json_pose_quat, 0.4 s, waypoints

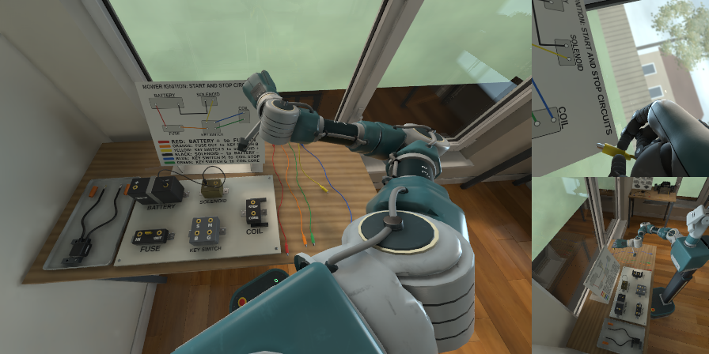R 551 -264 323, 56 -55 -62, 82 29 49, 0, tips 18 36 106, 19 56 108, 7 45 63, -10 43 57, -22 42 51. Base. Head -29 57. Camera 113 -38 645, 47 -26 -84, -48 -88 0
{"arm": {"position": [0.551, -0.264, 0.323], "rotation": [0.438, 0.597, 0.672, -0.023], "gripper": 0.000, "thumb": [0.018, 0.036, 0.106], "index": [0.019, 0.056, 0.108], "middle": [0.007, 0.045, 0.063], "ring": [-0.010, 0.043, 0.057], "little": [-0.022, 0.042, 0.051]}, "base": [0.000, 0.000, 0.000], "head": [-0.499, 1.001]}

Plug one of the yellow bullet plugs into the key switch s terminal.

{"arm": {"position": [0.549, -0.137, 0.311], "rotation": [0.484, 0.451, 0.750, 0.006], "thumb": [0.018, 0.039, 0.105], "index": [0.019, 0.053, 0.107], "middle": [0.007, 0.044, 0.064], "ring": [-0.010, 0.042, 0.058], "little": [-0.022, 0.042, 0.052]}, "head": [-0.498, 1.000]}
